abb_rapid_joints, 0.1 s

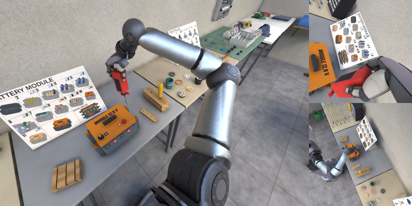R joints 139 73 64 102 -78 -72 6, 489 -271 336, -1 -3 -100, 93 37 -2, 35, tips 17 14 105, 16 62 106, 3 62 105, -11 61 102. Torso joints 825. Base. Head -48 49. Camera 103 -62 645, 44 -49 -75, -75 -66 0
MoveAbsJ [138.7,73.3,64.0,102.4,-78.1,-72.1,6.3], vmax, fine, tool0;
g_MoveTo 35.2;
Set_thumb [16.7,14.2,104.5];
Set_index [16.2,62.4,105.7];
Set_middle [3.2,61.7,105.3];
Set_ring [-11.4,60.5,102.1];
Set_torso [824.9];
Set_base [0.0,0.0,0.0];
Set_head [-48.4,48.5];

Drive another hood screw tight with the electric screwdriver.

MoveAbsJ [136.5,68.0,63.4,103.3,-92.2,-73.2,32.9], vmax, fine, tool0;
g_MoveTo 20.7;
Set_thumb [15.7,55.2,87.5];
Set_index [16.5,37.8,97.7];
Set_middle [3.1,49.0,100.2];
Set_ring [-10.7,55.3,101.1];
Set_base [0.1,0.1,0.0];
Set_head [-48.2,48.4];
